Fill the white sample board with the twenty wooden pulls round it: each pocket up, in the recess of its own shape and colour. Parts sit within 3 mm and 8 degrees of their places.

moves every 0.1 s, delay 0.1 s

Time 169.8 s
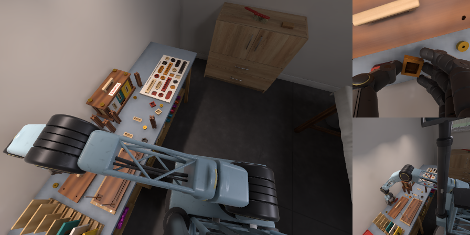C561 R346717298499600500433499425035t500471676i530524677m500529679r470524677e440582277

R546469548500510499500
R545469549500510499500
R545469549500509499500
R544469550500509499500e527469519
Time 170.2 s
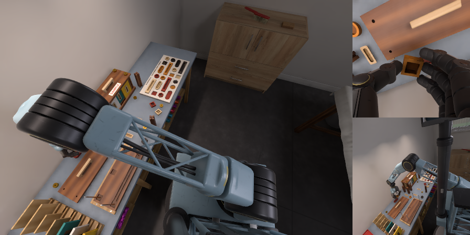C561 R364704318499600500424499435035t500471676i530523677m500529679r470524677e451564286

R544470551500509499500e527472518
R544471550500510499500e527474518
R545474551500509499500e526477520
R546479553500509499500e524482521
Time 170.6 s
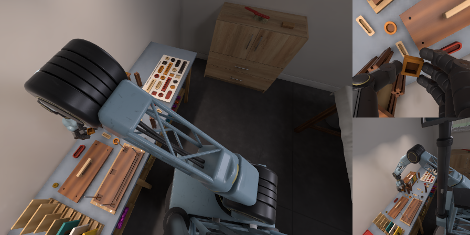C561 R381692338499600500416499446035t500471676i530523677m500529679r470524677e462551294

R545485554500509499500e522487522
R545490555500510499500e521491524
R546498555500509499500e518497526
R547505556500509499500e516502528
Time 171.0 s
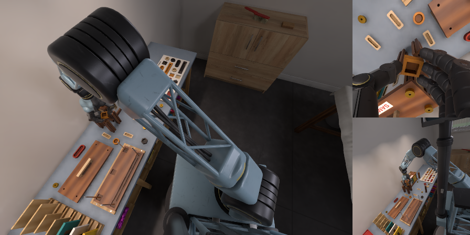C561 R399685359499600500410499457035t500471676i530523677m500529679r470524677e471545303

R545512555500509500500e514507530
R544515555500509500500e513510532
R544518555500508500500e512513533
R544519555500508500500e512515533
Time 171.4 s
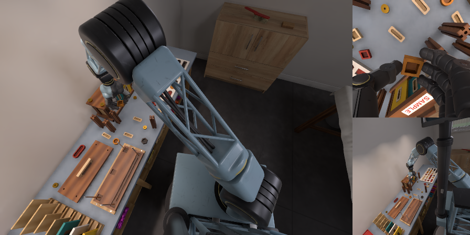C561 R417689382500600500405500469035t500471676i530523677m500529679r470524677e477547315

R543518555501508500500
R543518555501508500500
R543518556501508500500
R543518556500508500500
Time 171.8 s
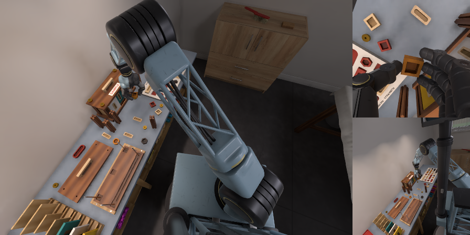C561 R434697404500600500402500479035t500471676i530523677m500529679r470524677e482554329

R543518556500508500500e516526534
R542518556501508500500e516528533
R542518555501507500500e517530533
R542518556501507500500e520533535
